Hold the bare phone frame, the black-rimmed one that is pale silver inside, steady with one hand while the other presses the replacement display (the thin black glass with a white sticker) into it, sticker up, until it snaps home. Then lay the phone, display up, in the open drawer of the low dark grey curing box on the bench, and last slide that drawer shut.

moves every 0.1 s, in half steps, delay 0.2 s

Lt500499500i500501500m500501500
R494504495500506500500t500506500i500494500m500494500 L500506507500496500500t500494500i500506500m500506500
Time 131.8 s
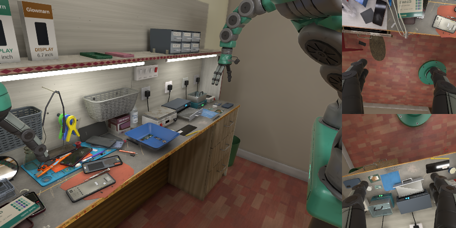C522 R576564537500600500428500430126t500425646i512574647m488574647e617460503 L437556309500600500556500583126t500575645i512426647m488426647e497469318

R484512489500514500500t500512500i500489500m500489500 L499516518500488500500t500488500i500512500m500512500
R473522481500522500500i500489500m500489500 L500526533500478500500t500488500i500512500m500512500
R464528472500530500500t500510499i500490499m500490499 L499534546500470500500t500490500i500511500m500511500
R456536465500536500500t500507500i500489500m500489500 L499540556500464500500t500493500i500511500m500511500
R451540462500542500500t500506500i500489500m500489500 L500546560500458500500t500495500i500511500m500511500
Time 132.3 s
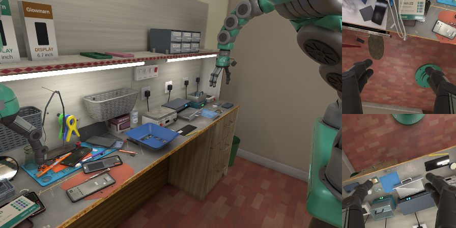C522 R571568533500600500418500443107t500437646i512561647m488561647e611461501 L436561316500600500543500590105t500562646i512440647m488440647e496470323

R449544459500544500500t500505500i500488500m500488500 L500550563500456500500t500495500i500511500m500511500
R447544460501544502500t500506500i500489500m500489500 L501550564500456500500t500494500i500511500m500511500
R445542461500546503500t500507500i500489500m500489500 L498548564500458500500t500493500i500511500m500511500
R448540461500546503500t500508500i500488500m500488500 L498546564501458502500t500492500i500511500m500511500
R448540461500544500500t500509500i500488500m500488500 L500546563501456502500t500491500i500510500m500510500
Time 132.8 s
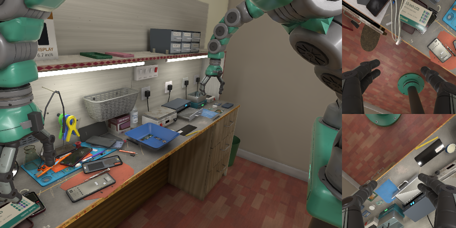C522 R557579522500600500402500480081t500447646i512545647m488545647e596468495 L436574333501600500505500600080t500553646i512456647m488456647e493477334

R447542460500544500500t500509500i500495500m500495500 L501546564500456500500t500491500i500505500m500505500
R447542460500544503500t500509500i500495500m500495500 L498548564500458500500t500491500i500504500m500504500
R448540461500544503500t500509500 L498548564500458500500t500491500
R451540462501542502500t500501500i500499500m500499500 L500548560500460500500t500498499i500504499m500504499
R454542462500536500500t500508499i500492499m500492499 L501546557500464500500t500489498i500511498m500511498
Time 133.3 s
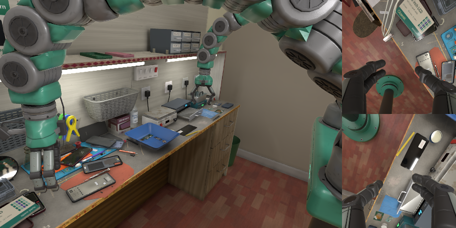C522 R543590512500600500402500522057t500460646i512534647m488534647e581476488 L435587350500600500465501594058t500540646i512465647m488465647e490485346

R456540465500532500500t500503500i500499500m500499500 L501544557501468502500t500499500i500501500m500501500
R459536469500528503500t500505499i500497499m500497499 L501540554501472502500t500490499i500504500m500504500
R460532470500522503500t500502500i500503500m500503500 L499536548500476500500t500501501i500495501m500495501
R462532473500518500500i500502500 L499536548500482500500t500501500
R465532474500514500500 L499536546501486502500
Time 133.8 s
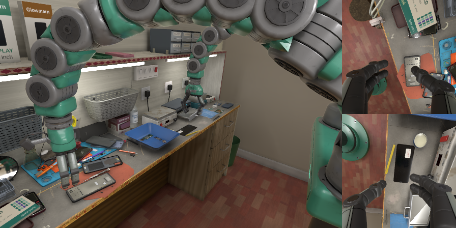C522 R531601502500600500413500549048t500465645i512531646m488531646e569485481 L435598365501600500440501580044t500532645i512470646m488470646e487494356

R468532474501512502500 L499532541501488502500
R472526479501510502500 L498526537500490500500
R477520483498508501500 L499520528500492500500i500499500m500499500
R486514488 L499512518501494502500
hold
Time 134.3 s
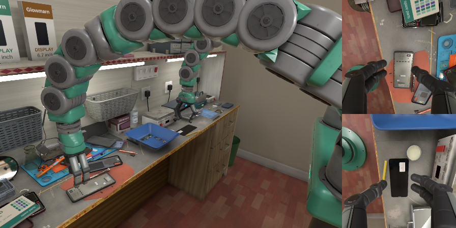C522 R523608496500600500419500558049t500466645i512532646m488533646e562493476 L435607375501600499431501573051t500535645i512467647m488467647e485501363

R500502500501500502500
L500500500
hold
R501514502 L501516502
R502538503500502500500 L502538506500502500500
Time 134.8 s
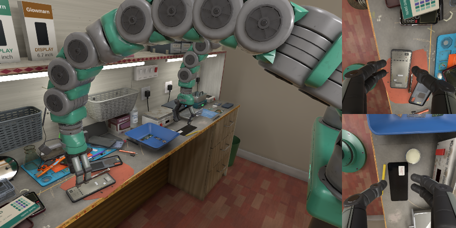C522 R522609495499600500419499559049t500466645i512532646m488533646e562493476 L435607376500600500430500572052t500535645i512466647m488466647e485501364

R501550504 L503550508
R500548503500502500500 L502552506
R501538502 L501544504
R503530500 L500530503
R500520500 L498516501
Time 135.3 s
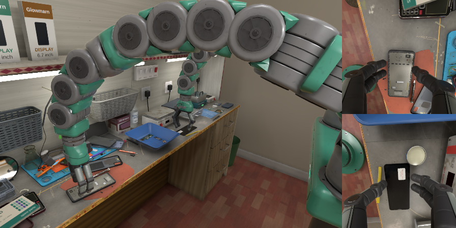C522 R522620496500600500420500560049t500466645i512532646m488533646e559502478 L436619378501600500431500572052t500535645i512466647m488466647e483510365

R500508500
hold
hold
Lt500501501
Ri500501500
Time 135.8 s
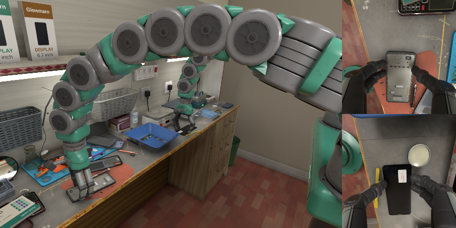C522 R522622496500600500420500560049t500466645i512532646m488532646e559503478 L435621378500600500431500572052t500535645i512466647m488466647e483511365

hold
Ri500502501m500501501 Lt500502501
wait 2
Ri500501500m500500501 Lt500501500i500501500m500501500
Rt500506500i500494500m500494500 Lt500494500i500506500m500506500
Rt500512500i500488500m500488500 Lt500488500i500512500m500512500
Rt500509500i500492500m500492500 Lt500495499i500504499m500504499
Rt500509498i500493498m500492498 Lt500493498i500506499m500506499
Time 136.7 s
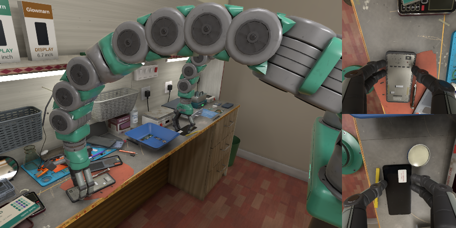C522 R522622496499600500420499560045t500469645i512531647m488531647e559503478 L435621378500600500431499572049t500533646i512467647m488467647e483511365

Rt500518494i500487496m500486496 Lt500492498
Rt500524491i500482494m500481494 Lt500491498i500506499m500506499
Rt500524491 Lt500490498
hold
Lt500488497i500508498m500508498
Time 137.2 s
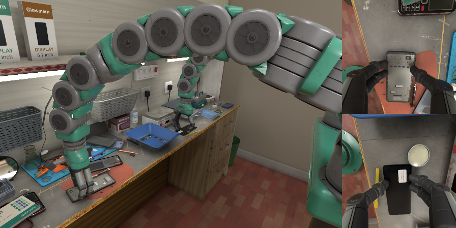C522 R522622496499600500420499560041t500470646i512529647m488529647e559503478 L435621378500600500431500572045t500532646i512470646m488470646e483511365

hold
Lt500486497i500509498m500509498
hold
Lt500485496i500511498m500511498
hold
Lt500483495i500512497m500512497
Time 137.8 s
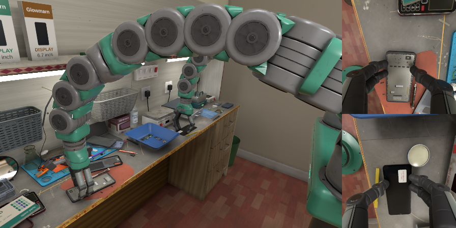C522 R522622496499600501420499560041t500470646i512529647m488529647e559503478 L435621378500600500431500572045t500532645i512470646m488470646e483511365

hold
Lt500481495i500513497m500514497
hold
Lt500479494i500515497m500515497
hold
Lt500478493i500516496m500516496
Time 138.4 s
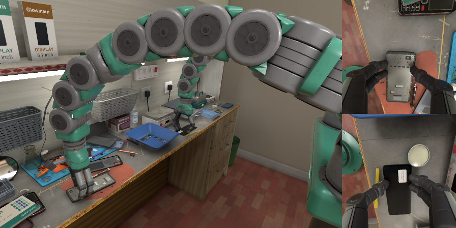C522 R522622496499600501420499560041t500470646i512529647m488529647e559503478 L435621378500600500431500572045t500532645i512470646m488470646e483511365

hold
Lt500476492i500518495m500518495
R500498500 L500498500
R500490500 L500490500
R500476500500500500500 L500474500
R500466500 L500464500
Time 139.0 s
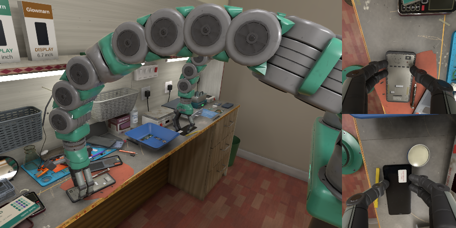C522 R522621496499600500420499560041t500470646i512529647m488529647e559502478 L435620378500600500431500572045t500531645i512470646m488470646e483511365

R500472500 L500470500
hold
hold
hold
R506478508 L509486516500502500500
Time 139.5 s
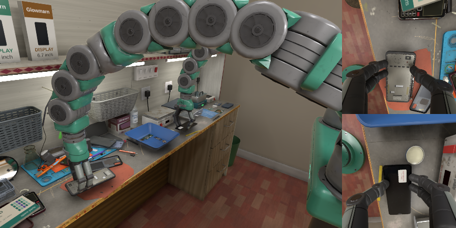C522 R522616496499600500420499560041t500470646i512529647m488529647e560499477 L435614378500600500431500572045t500531645i512470646m488470646e484506365

R514460519500496500500 L524470535500504500500
R521454532500482500500 L538454554500506500500
R527462539500466500500 L549448568499508498500
R529480545500452500500 L558454584499512498500
R529494545500442500500 L566470593502514499500
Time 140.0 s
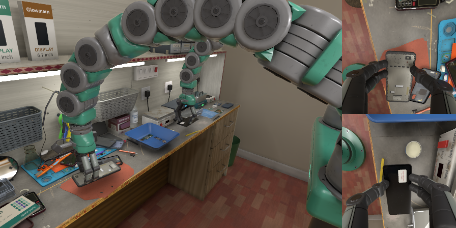C522 R526608501499600500415499552041t500470646i512529647m488529647e566491481 L441607386500600500434500575045t500531645i512470646m488470646e491497373

R529500545500436500500 L570484600502516499500
R531500544502436499500 L576494603499518498500
R531502544502436499500 L577500605499518498500
R528502544502436499500 L575500606500518497500
R528502544502436499500 L574500604502518499500
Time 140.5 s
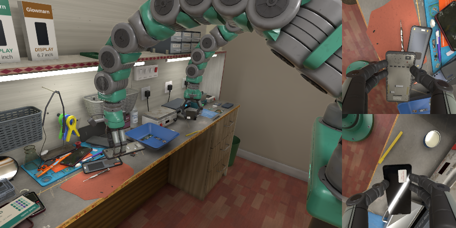C522 R534607514499600500400499499041t500470646i512529647m488529647e572491492 L460602413499600499445500584045t500531645i512470646m488470646e506491394

R530500543502436499500 L574500604502518499500
R531500544500436500500 L574498604502518499500e558510567
R531502544500436500500 L574498604500520500500
R531502544502434499500 L575500606500520500500
R531502544502434499500 L575502606500518497500
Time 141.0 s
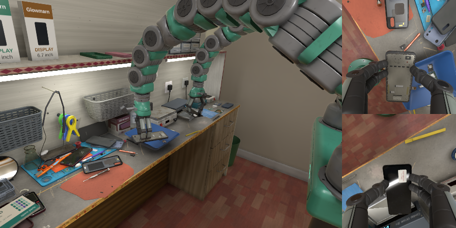C522 R542607526499600500418499443041t500470646i512529647m488529647e579492501 L480602441500600500460500592045t500531645i512470646m488470646e521493414

R530500543500436500500 L574500604502516499500
R531500544500436500500 L574500604502514499500
R529502545502436499500 L576500603502510499500
R528502544502436499500 L572498606
R530502543500436500500 L574500604502502499500e530542550
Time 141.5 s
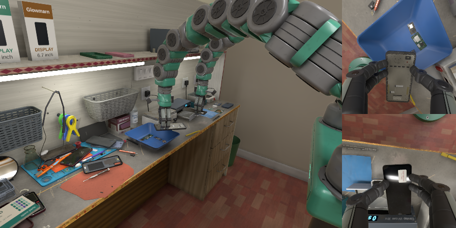C522 R550607538500600500466500406041t500470646i512529647m488529647e585494509 L500602470500600499475501597045t500531645i512470646m488470646e533498430

R527502539500440500500 L572502601e525550549
R520502530500456500500 L560504585
R513500520500470500500 L547508565e524530545
R509498516502478499500 L541508557e530514550
R506498511502486499500 L541518554e538514557
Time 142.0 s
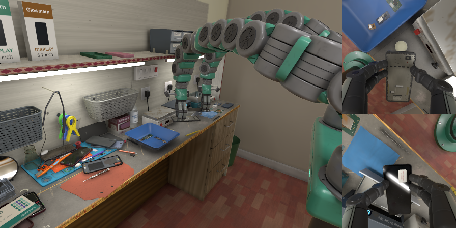C522 R557608548500600499515499401041t500470646i512529647m488529647e590496514 L518602496500600500476500597045t500531645i512470646m488470646e541509444

R502498503500494500500 L541528557e541522557
L538536554e540534553
L533542543e535542543
L524546532e527544532
L513542518
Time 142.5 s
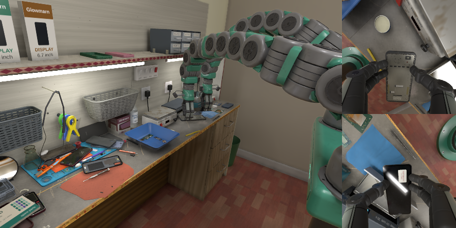C522 R558608549500600500524500403041t500470646i512529647m488529647e590496515 L528609511501600500476501597045t500531645i512470646m488470646e550517458

L505538506
L500536500
L502530499
hold
hold
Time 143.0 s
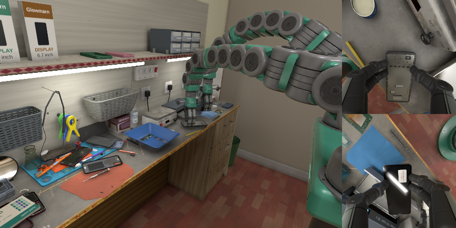C522 R558608549501600500524500403041t500470646i512529647m488529647e590496515 L531620514500600500476500597045t500531645i512470646m488470646e552526460

Lt500475492
L500500500500500500500t500481495i500513497m500513497
L500498500t500496499i500501500m500501500
L500496500t500510500i500490500m500490500
L500496500t500513500i500487500m500487500
Lt500514500
L494500499500500493500t500507500i500494500m500494500
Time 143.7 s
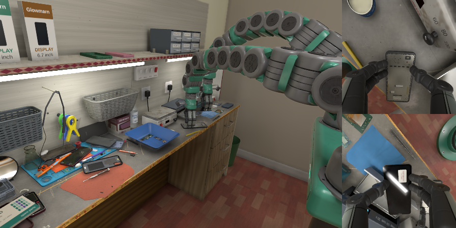C522 R558608549501600500524500403041t500470646i512529647m488529647e590496515 L531620514500600500476500597051t500534645i512466646m488466647e552525460

L486500498500500487500t500502500
L480500497501500484500
L482498499502500486500
L490508497500502490500
L498514501
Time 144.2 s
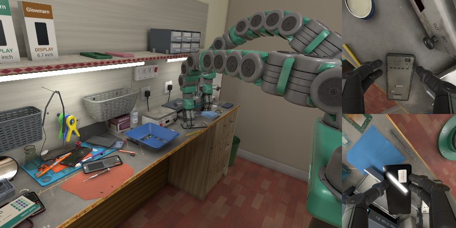C522 R558608549501600500524500403041t500470646i512529647m488529647e590496515 L528620514509600500476502597069t500544645i512458647m488457647e545531459

L501512502
hold
hold
R506502478
R513502455
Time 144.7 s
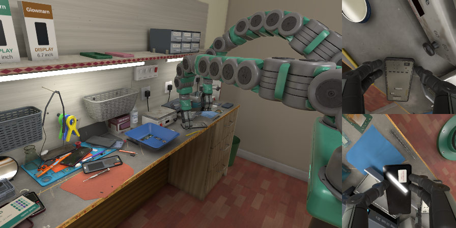C522 R558608549501600500524500403041t500470646i512529647m488529647e590496515 L527622514512599500477502597069t500544645i512457646m488457647e544534459

R519504433
R523506417
R522506410
R515508414
R490516437498500501500
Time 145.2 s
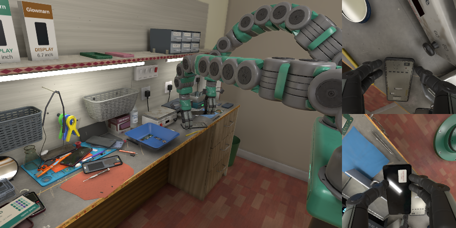C522 R562608534500600501524501403041t500470646i512529647m488529647e594489507 L527622514512599500477502597069t500544645i512457646m488457647e543534459

R467520460 Lt500501501
R453522478
R449522486
R454522489
R464520489
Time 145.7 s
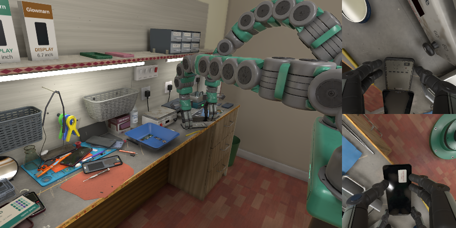C522 R556613520500600500524500403041t500470646i512529647m488529647e586492501 L527622514512599500477502597069t500543646i512457646m488457647e544533459

R480512493
hold
Lt500501500
hold
R498500501
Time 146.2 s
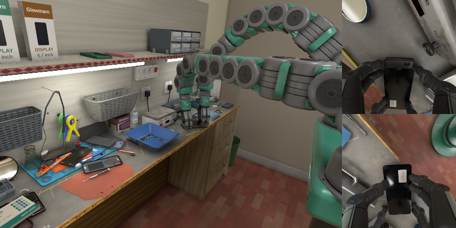C522 R550617519500600500524500403041t500470646i512529647m488529647e581496500 L527622514512599501477502597069t500544646i512457646m488457647e543533458

R490506500
R480512497
R485514496
R496514498 Lt500501500
R500510497
hold
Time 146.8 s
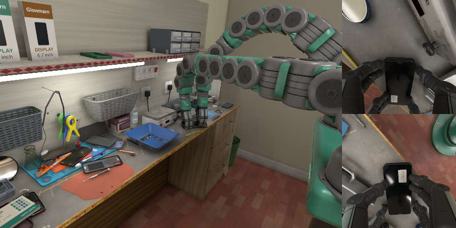C522 R547619518500600500524500403041t500470646i512529647m488529647e579498499 L527622514512599501477502597069t500544646i512457646m488457647e543533459

R500502500
hold
Rm500481494 Lt500498500i500503500m500503500
Rt500518494i500486496m500486496 Lt500495500i500505500m500505500
R500504500t500508498i500494498m500494498
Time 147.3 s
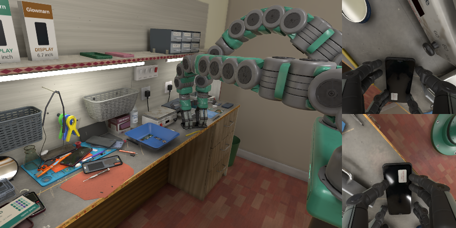C522 R547620518500600499524499403041t500470646i512529647m488529647e579499499 L527622514512599500477502597069t500544646i512457646m488458647e543533459

Rt500500499i500500499m500500499 Li500505500m500505500
Rt500499500i500501500m500501500 Lt500495500i500505500m500505500
Lt500495500i500505500
hold
Lt500498500i500501500m500501500
Lt500494500i500504500m500504500
Rm500501500 Lt500494499m500504499
Lt500493499m500505499
Li500505499
hold
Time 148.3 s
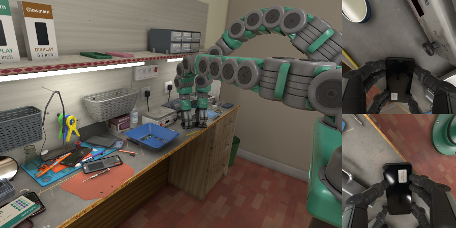C522 R547620518500600500524500403042t500470645i512529646m488529646e579499499 L527622514512599500477502597059t500540645i512463647m488465647e543533459

Rt500499500
Ri500501500
hold
R502506499
R502508499t500499501
R500510500i500502501m500501501
R500512500499500498500
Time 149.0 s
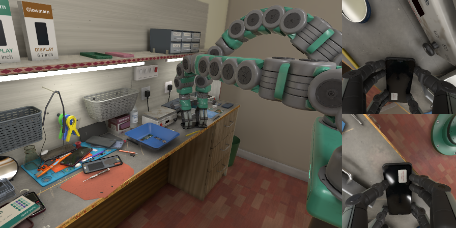C522 R547620518500600500524500403043t500469645i512529646m488529646e579499499 L527622514512599500477502597058t500540645i512463646m488465646e543533459

R502516499m500501501
R502518499
R502520499
R502522499t500498501
Rt500497501
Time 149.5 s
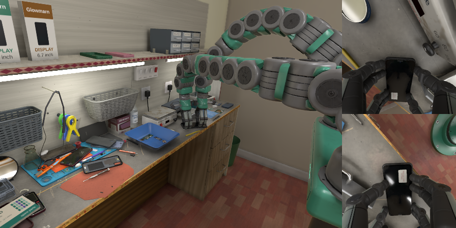C522 R547620519500600499524499403043t500471645i512530646m488530646e578499499 L527622514512599500477502597058t500540645i512464646m488465646e543533459

Ri500500501
R500512497
R500502497
R502500499501500502500t500497501
hold
Ri500499500m500499500
Rt500498500
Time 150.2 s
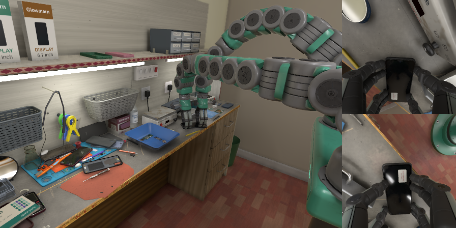C522 R547620518500600500524500403045t500469646i512530647m488530647e579499499 L527622514512599500477502597058t500540645i512464646m488465646e543533459

Rt500503500i500496500m500496500
R500502500t500506500i500494500m500494500
hold
Rt500504499i500497499m500498499
Rt500508497i500495498m500495498
Rt500511496i500492497m500492497
hold
hold
R500504500
hold
hold
L500500500500500500500
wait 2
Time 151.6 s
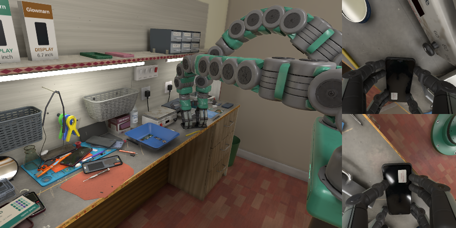C522 R547620518500600499524500403042t500470645i512528646m488528646e579499499 L527622514512599501477502597058t500539645i512464646m488465646e543533459

hold
Rt500516495i500488497m500488497 Lt500496500i500503500m500503500
Rt500524492i500482495m500482495 Lt500499500i500501500m500501500
Rt500526491i500480494m500481494 Lt500501500i500499500m500499500
Lt500502500i500498500m500498500
R500504500 Lt500502500i500498500m500498500
Lt500503500i500497500m500497500
Lt500505500i500495500m500493500
Lt500506500
hold
Lt500501500
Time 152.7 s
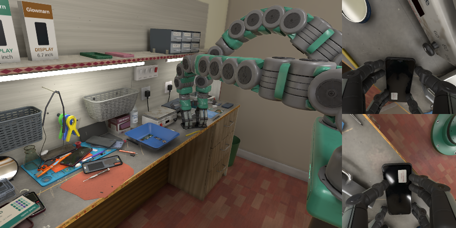C522 R547620518500600499524499403042t500470645i512528646m488528646e579499499 L527622514512599500477502597067t500544645i512459646m488460646e543533459

hold
Lt500498500
L502496499
R500502500 L502484499
R500500500 L500470500
R500498500 L499464498
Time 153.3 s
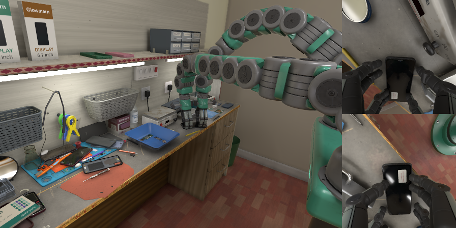C522 R547620518500600499524499403042t500470645i512528646m488528646e579499499 L528620514512599500477502597071t500546645i512457646m488457646e544531458

R500494500 L500462493
R500488500 L499460486
R500484500 L498458484
R500480500 L498466484
R500480500 L500476487
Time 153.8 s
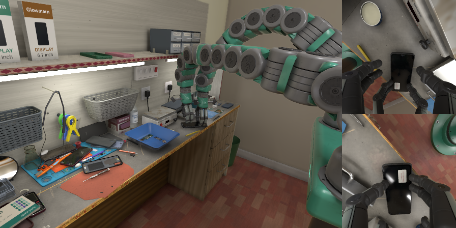C522 R547618518500600500524500403042t500470645i512528646m488528646e579497499 L527610511512599501477502597071t500545645i512457646m488457646e544520456

hold
R498496501 L500496497
R498498501
hold
hold
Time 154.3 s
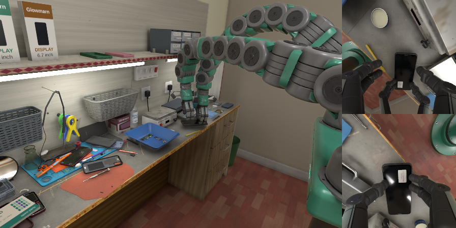C522 R547616518500600499524500403042t500470645i512528646m488528646e580495499 L527606510512599500477502597071t500545645i512457646m488457646e544516455

hold
L493492488499516506500t500494500i500506500m500506500
R500496500 L488484474500536513500t500489500i500512500m500511500
R500480497500506500500 L484476459502552519500t500488500i500512500m500512500
R500462497500514500500 L481472454504564522500t500488500i500512500m500512500
R501458502500532500500 L481470462507570525500t500488500i500512500m500512500
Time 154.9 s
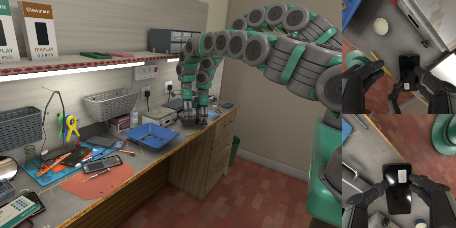C522 R547614518500600499522499403042t500470645i512528646m488528646e580494498 L525604504504600499500501600054t500537645i512466646m488465646e547508453

R503464508500550500500 L482474479509570528500t500488500i500511500m500512500
R504480512498566501500 L485484504515568534500t500497500i500502500m500502500
R505492514497574500500 L486488528522568536500t500490497i500507498m500508498
R508500517497578500500 L486494548529568535500t500497500i500503500m500503500
R505500516497576502500 L489496558534564532500t500492498i500506499m500507499
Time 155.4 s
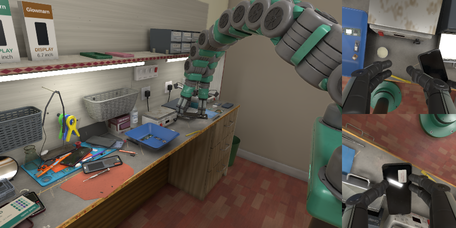C522 R548607520499600499473499404042t500470645i512528646m488528646e582488498 L520598502479596517561500579029t500524645i512477646m488477646e558493445

R502500513498558501500 L490500550528548521500t500502501i500499501m500500501
R502498509498538501500 L493500538520532513500t500497500i500502500m500503500
R500498507498528501500 L494500532516524508500t500503502i500499501m500498501
R500500507498526501500 L496502531515522506500e478512494
R500500507500526500500 L493500530515520506500t500502501e475516494
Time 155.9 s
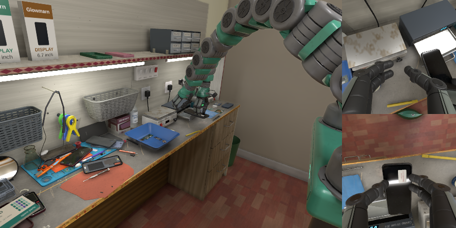C522 R549606524498600498431497428042t500470645i512528646m488528646e583489501 L517597515475585547588500548020t500519645i512481646m488482646e556494443

R500498510500528500500 L494506532516524508500t500501500e472524493
R498498511500532503500 L490510540518526507500e470532497
R500500513500538503500 L483504548515526506500e470540500
R498498514500540503500 L483504553516526505500e470552497
R496498515500542503500 L481502554516524505500e480558503
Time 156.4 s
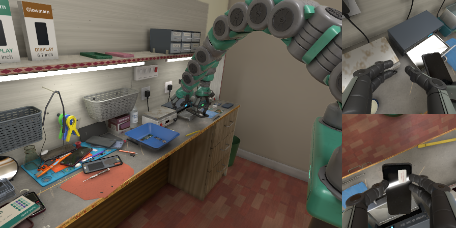C522 R549607526496600498413495451042t500470645i512528646m488528646e584489502 L515597525482578560595499530023t500521646i512480647m488480647e549500441

R494498522498554504500 L478502567516526505500e486566518
R491500532498566504500 L477500583518530504500e481578534
R485500536501566504500 L477498585520532503500e469582536
R481500537502562506500 L479500581518530501500e460586533
R471500545502558506500 L489512561516522501500e465580524
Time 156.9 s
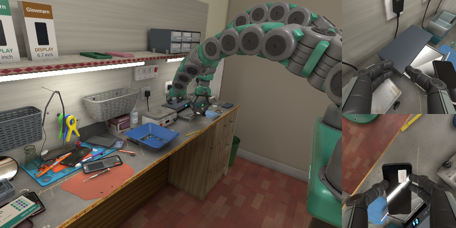C522 R546607533492600500400492501042t500470645i512528646m488528646e584491505 L510598544496568573600500505024t500521646i512480647m488480647e542518447

R464502555502556506500 L497524535512512499500
R461506552501548504500 L499520516506506498500
R467504545502538503500 L498510507
R479502528502522503500
R488500511502508503500
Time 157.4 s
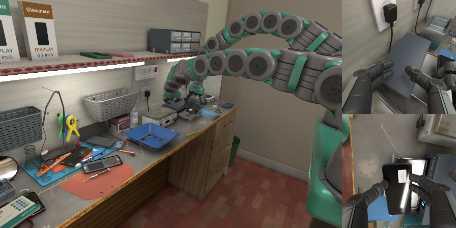C522 R537608546490599505412489547042t500470645i512528646m488528646e580497509 L508601553505563578600500494024t500521646i512480647m488480647e537532451

hold
hold
hold
hold
R497500502505500506500 L500506500
R492502503508502511500 L497512500500502500500
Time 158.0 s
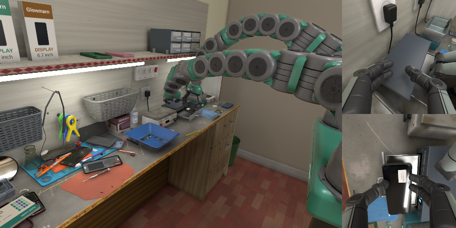C522 R536608547489599506414487550042t500470645i512528646m488528646e579498510 L508601553505562578600500494024t500521646i512480647m488480647e537532451

R492506503507502512500 L497516500
R494510502506502511500 L500514500
R502512499 L501512502
R503508498502500503500 L500512500
R509504496 L502512499
